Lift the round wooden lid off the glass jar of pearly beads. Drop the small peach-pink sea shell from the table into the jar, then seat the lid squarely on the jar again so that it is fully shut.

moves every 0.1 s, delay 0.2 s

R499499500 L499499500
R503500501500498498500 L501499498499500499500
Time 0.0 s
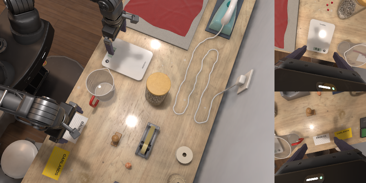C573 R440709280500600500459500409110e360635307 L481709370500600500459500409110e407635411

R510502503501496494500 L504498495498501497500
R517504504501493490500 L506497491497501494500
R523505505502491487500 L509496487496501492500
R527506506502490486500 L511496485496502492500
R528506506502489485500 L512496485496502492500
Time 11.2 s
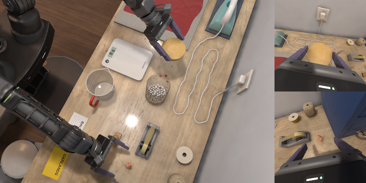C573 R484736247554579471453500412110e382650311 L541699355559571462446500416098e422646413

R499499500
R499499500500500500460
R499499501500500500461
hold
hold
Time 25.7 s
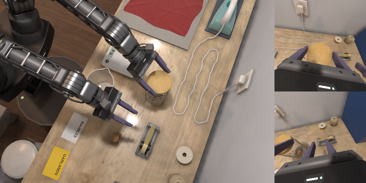C573 R498704285566569471460500408040e376641336 L526704321560571462446500416098e416645395

hold
R500499501
hold
hold
hold
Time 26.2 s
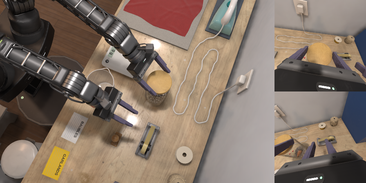C573 R498704286566569471460500408040e376641336 L526704321560571462446500416098e416645396

hold
hold
L499503499
L499507498
L498508499
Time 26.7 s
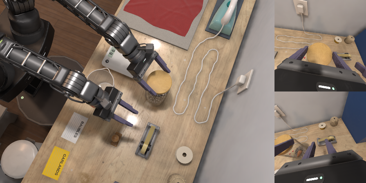C573 R498704286566569471460500408040e376641336 L526705321559571462446500416098e417646395

L498507500
L499506500
L499505501
hold
hold
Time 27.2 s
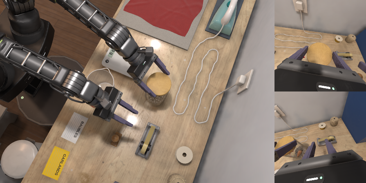C573 R498704286566569471460500408040e376641336 L526709321559571462446500416098e417646395

hold
hold
hold
L499499500500500500512
hold
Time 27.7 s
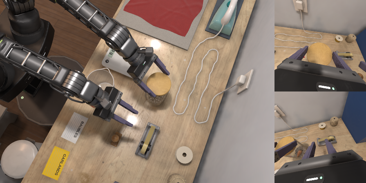C573 R498704286566569471460500408040e376641336 L526709321559571462446500416098e417646395

hold
hold
hold
hold
hold
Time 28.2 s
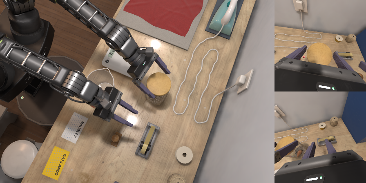C573 R498704286566569471460500408040e376641336 L526709321559571462446500416110e417646395

L499495500
L498490501
L498488501
L499490500
L499494500
